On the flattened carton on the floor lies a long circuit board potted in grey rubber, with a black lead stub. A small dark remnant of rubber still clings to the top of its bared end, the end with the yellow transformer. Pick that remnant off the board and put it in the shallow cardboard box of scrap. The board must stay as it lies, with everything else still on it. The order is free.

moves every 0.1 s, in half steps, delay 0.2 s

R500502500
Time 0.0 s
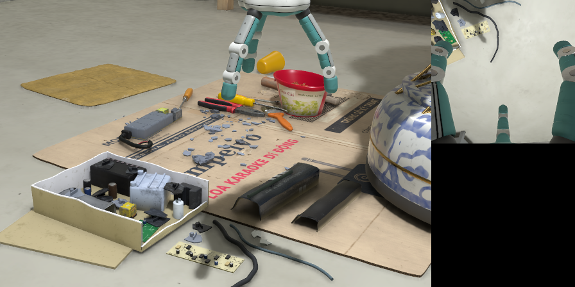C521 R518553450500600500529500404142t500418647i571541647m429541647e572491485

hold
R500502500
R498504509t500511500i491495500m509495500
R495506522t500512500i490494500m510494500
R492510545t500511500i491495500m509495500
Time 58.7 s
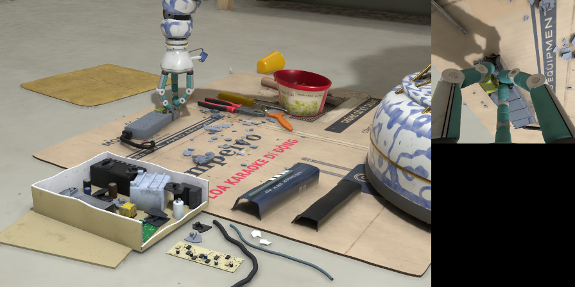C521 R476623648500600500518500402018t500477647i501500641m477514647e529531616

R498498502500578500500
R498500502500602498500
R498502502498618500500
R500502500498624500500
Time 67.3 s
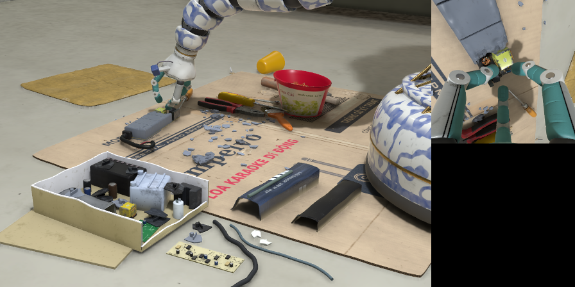C521 R470623648469592523476469592029t500485646i519511646m474515647e543541594

R500520500
R500518500
R500516500
hold
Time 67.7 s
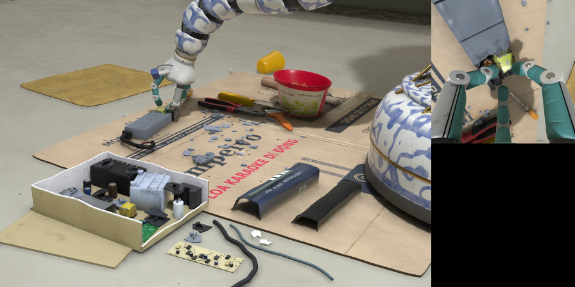C521 R470626648469592523476469592029t500485646i519511646m474515647e543542596

R502510500
hold
Ri501501501
hold
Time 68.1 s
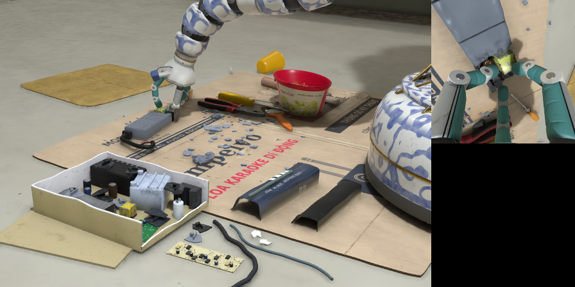C521 R470627648469592523476469592029t500485646i520511646m474515647e543542596

R502508498
hold
Rt500499501i501500502
hold
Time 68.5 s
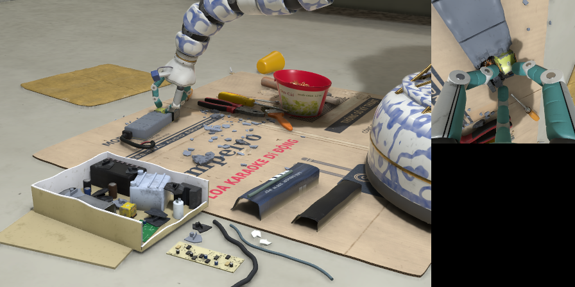C521 R470627648469592523476469592029t500485646i520512646m474515647e544542596

hold
hold
Ri502499500
R500510500t500499500
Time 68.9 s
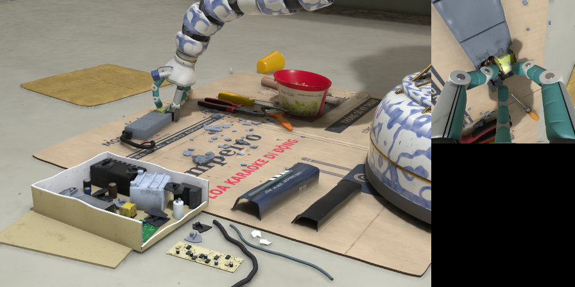C521 R470626648468592523476469592029t500485647i519512647m474515647e544542596

Rt500499499i502499499
hold
Ri502499500
hold
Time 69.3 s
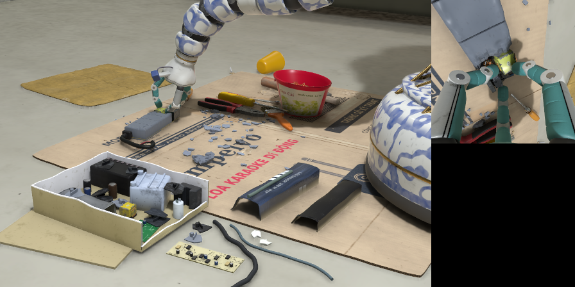C521 R470627648469592523476469592030t500484646i520511646m474515647e544542596

Rt500500501i502499502
Rt500500502
Ri502499503
Rt500501502i502500503
Rt500501501
Rt500501499i502501502
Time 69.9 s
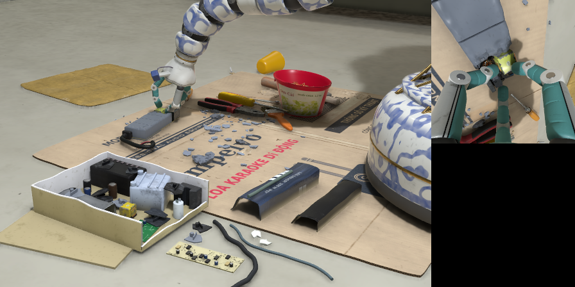C521 R470627648469592523476469592030t500484647i520511647m474515647e544542596

Rt500500498i503501501
Ri503501500
Ri503502499
Ri503501498
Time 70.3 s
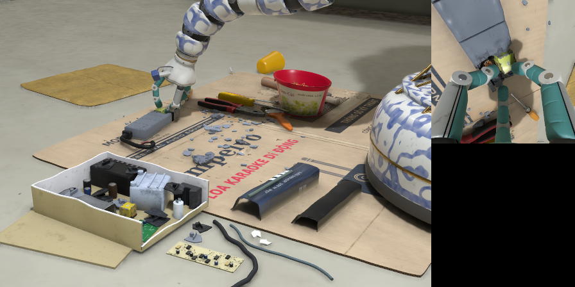C521 R470626648468592523476469592029t500485647i519511647m474515647e544542596

Rt500499500
Rt500498501
Rt500497501i501499501
Rt500496502i499499502
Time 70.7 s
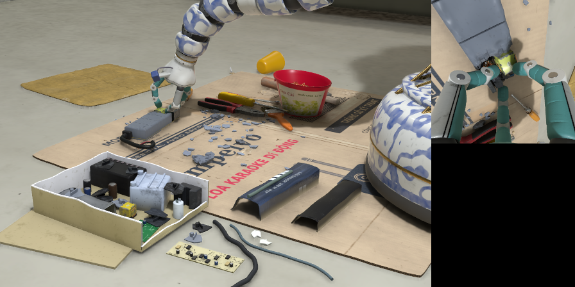C521 R470627648469592523476469592030t500486646i521512645m474515647e544542596

Rt500495502i498499502
Rt500495502i496499502
Rt500497501i494499502
Rt500501500i493499501
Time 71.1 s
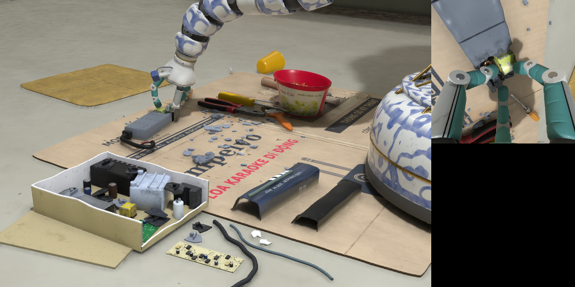C521 R470627648469592523476469592031t500483647i521512646m474515647e543542596

Rt500504499i493499500
Ri494499497
Rt500502499i494499495
Ri497499495
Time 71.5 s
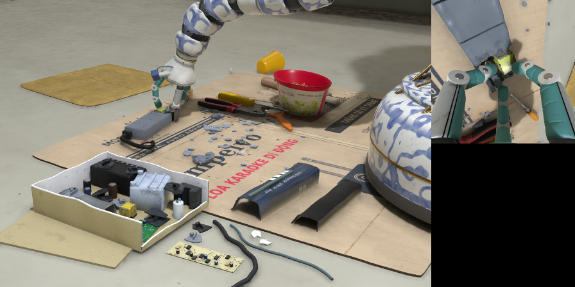C521 R470626648468592523476469592031t500482648i520512649m474515647e544542596

Ri497499495
Ri498498497
Ri501499501
Ri504499504
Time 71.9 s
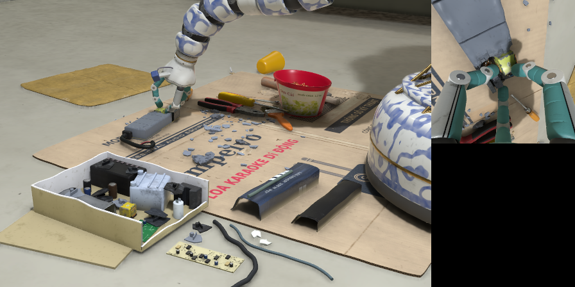C521 R470627648469592523476469592028t500485647i517511644m474515647e544542596

Ri502497504
Rt500499500i503497504
Ri504497504
Ri507499505
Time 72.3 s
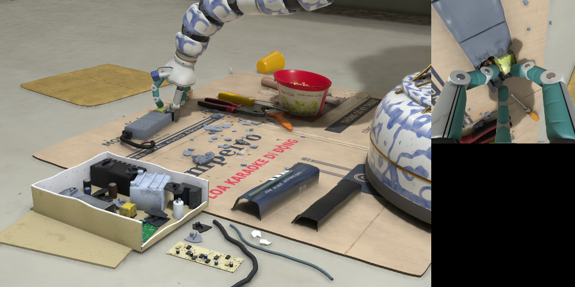C521 R470627648469592523476469592028t500485647i517510645m474515647e544542596

Ri511501505
Rt500501500i513503504
Ri516505503
Ri517507501
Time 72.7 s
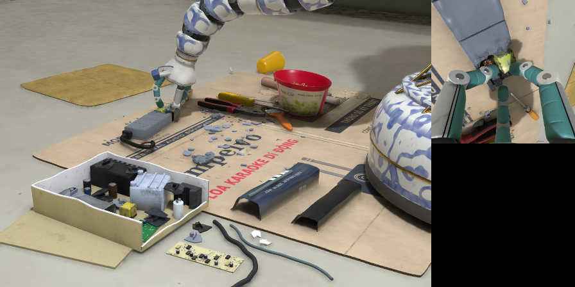C521 R470626648468592523476469592028t500484647i517509647m474515647e544542596

Ri515506499
Rt500498501i507504498
Rt500496501i494498498
Rt500495502i488496499
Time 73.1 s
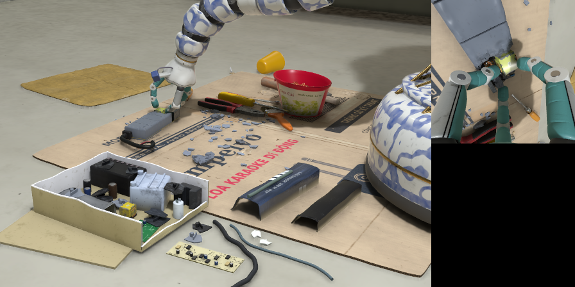C521 R470627648469592523476469592037t500486646i532516648m474515647e543542596

Rt500494502i488496500
Rt500494502i492497500
Rt500507500i490496499m508495500
Rt500514499i489495498m511494502
